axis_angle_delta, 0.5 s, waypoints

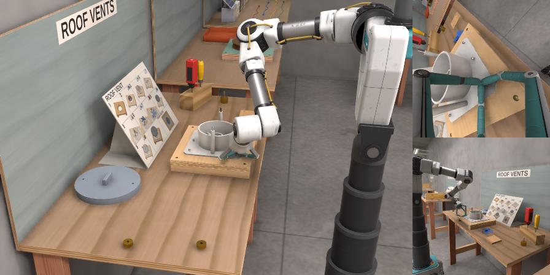R 431 -176 50, 22 -71 -67, -20 64 -74, 2, tips 0 -9 166, 6 3 167, -6 3 167. Base. Camera 200 1341 850, 20 -88 -43, -98 -22 0

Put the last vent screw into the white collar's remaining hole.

position: -0.1 0.6 -0.4; rotation: 0.96 0.28 0.00 8.9; gripper: 0.0; thumb: 0.0 0.5 -0.2; index: -0.4 -0.3 -0.2; middle: 0.3 -0.2 -0.2
base: 0.0 -0.1 0.0
